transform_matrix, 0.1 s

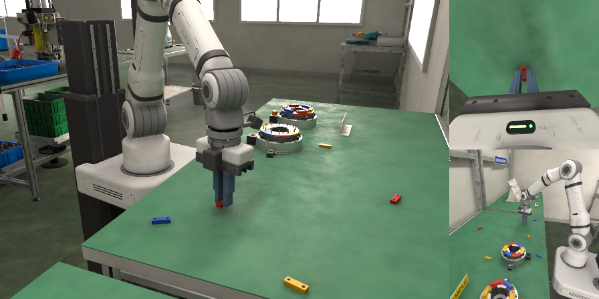R 477 -214 26, 0 0 -100, 99 -15 -1, 11. Base. Camera 848 -796 389, -50 79 -35, 84 54 1
matrix: 0.145 0.989 -0.005 0.477 0.989 -0.145 0.001 -0.214 0.001 -0.005 -1.000 0.026; gripper: 0.011
base: 0.000 0.000 0.000

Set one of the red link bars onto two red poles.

matrix: 0.219 0.976 -0.004 0.473 0.976 -0.219 0.002 -0.174 0.001 -0.004 -1.000 0.066; gripper: 0.000
